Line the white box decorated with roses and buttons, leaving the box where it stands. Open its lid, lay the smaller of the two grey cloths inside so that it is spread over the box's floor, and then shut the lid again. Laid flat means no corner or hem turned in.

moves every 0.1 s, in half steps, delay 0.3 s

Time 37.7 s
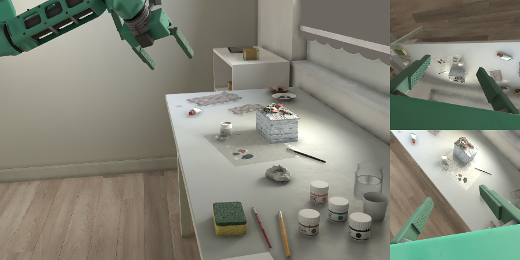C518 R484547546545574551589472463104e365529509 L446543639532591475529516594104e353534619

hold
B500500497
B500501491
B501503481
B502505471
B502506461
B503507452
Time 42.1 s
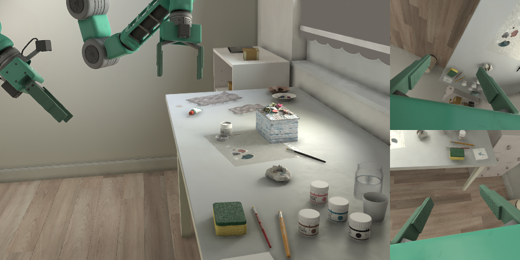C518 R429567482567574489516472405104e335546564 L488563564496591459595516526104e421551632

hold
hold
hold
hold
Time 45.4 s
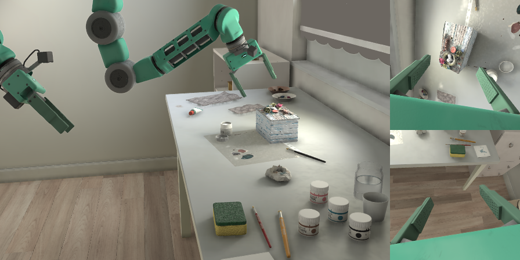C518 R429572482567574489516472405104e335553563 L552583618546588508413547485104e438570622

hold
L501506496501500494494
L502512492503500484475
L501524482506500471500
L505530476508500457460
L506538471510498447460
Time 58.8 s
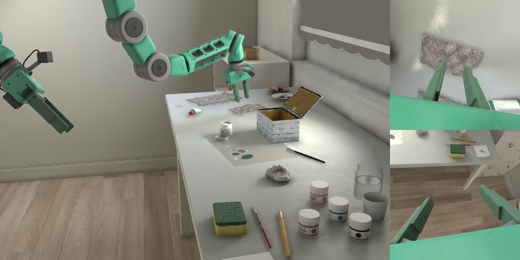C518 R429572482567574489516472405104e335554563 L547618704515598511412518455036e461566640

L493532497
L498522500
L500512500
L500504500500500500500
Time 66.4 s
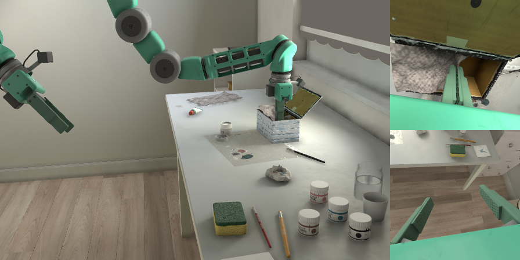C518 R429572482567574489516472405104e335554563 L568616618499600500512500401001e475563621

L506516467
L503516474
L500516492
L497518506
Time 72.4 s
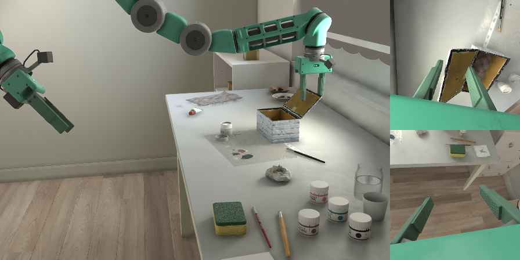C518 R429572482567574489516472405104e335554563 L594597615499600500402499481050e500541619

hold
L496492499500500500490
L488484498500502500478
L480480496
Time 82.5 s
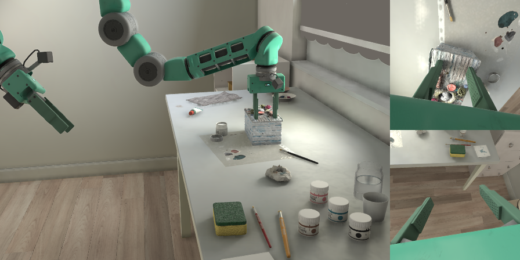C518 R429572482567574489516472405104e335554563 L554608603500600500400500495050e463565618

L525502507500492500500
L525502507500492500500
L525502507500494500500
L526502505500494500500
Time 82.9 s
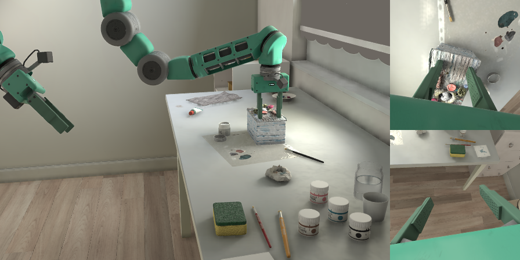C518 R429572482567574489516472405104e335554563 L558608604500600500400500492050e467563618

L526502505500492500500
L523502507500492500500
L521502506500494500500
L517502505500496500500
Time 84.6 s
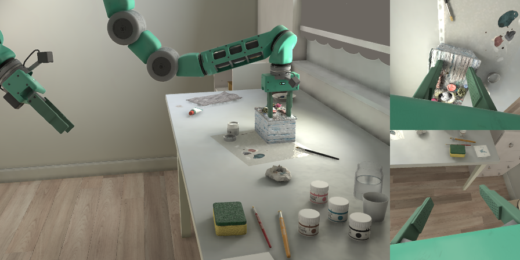C518 R429572482567574489516472405104e335554563 L566608606500600500401500487050e473561618

hold
hold
L498490500
L498478500
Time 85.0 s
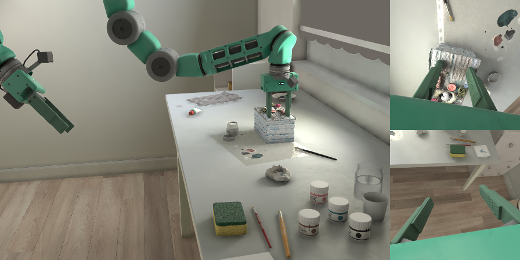C518 R429572482567574489516472405104e335554563 L565608606500600500401500490050e473561618

L498454500
L496438501501500496509
L482436501502500488500
L459450502504498480524
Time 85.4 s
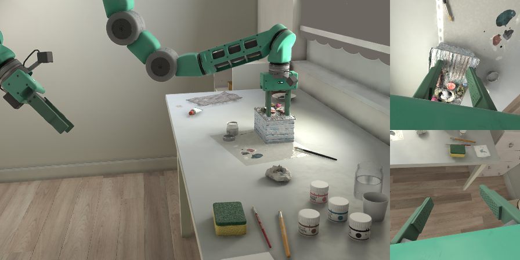C518 R429572482567574489516472405104e335554563 L565606606500600500401500490050e473561618

L436462504503498472500
L426466504504498466535
L422466503505498462500
L422464505505498462531
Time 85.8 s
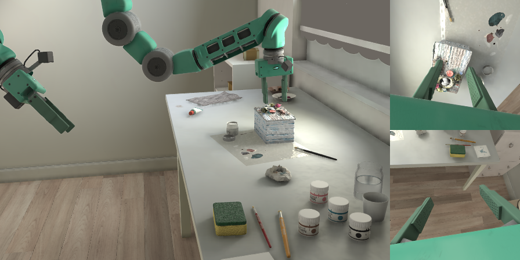C518 R429572482567574489516472405104e335554563 L561594606508600501401508489053e467562618

L426468504503498464500
L434470504502500468517
L453476503503500476500
L471484501503500486500
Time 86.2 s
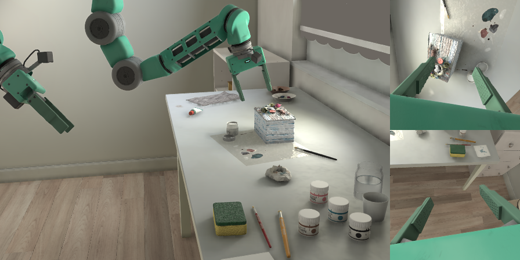C518 R429572482567574489516472405104e335554563 L546587607533594505406533488087e441568621

L490492500501498494500
hold
L500500502500500500500
hold
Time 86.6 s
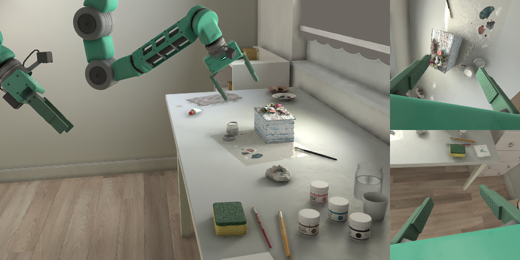C518 R429572482567574489516472405104e335554563 L535582608549587507414549489104e422568626

hold
hold
hold
hold
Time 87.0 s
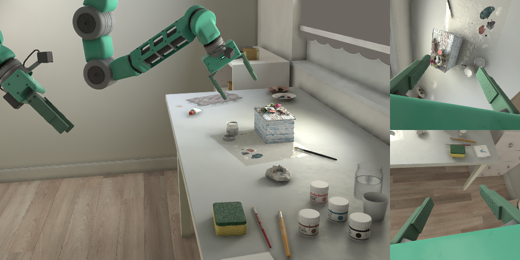C518 R429572482567574489516472405104e335554563 L535582608550587507414550489104e421567627

hold
hold
hold
hold
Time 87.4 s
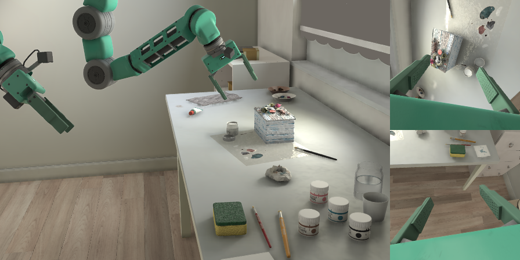C518 R429572482567574489516472405104e335554563 L535582608549587507414550489104e421567627

hold
hold
hold
hold
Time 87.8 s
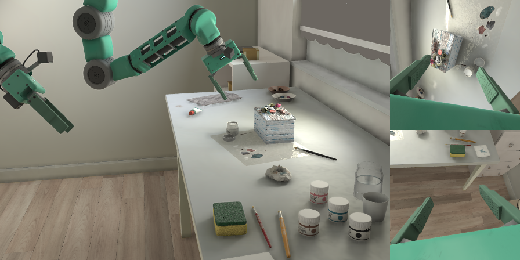C518 R429572482567574489516472405104e335554563 L535582608549587507414550489104e421567627

done
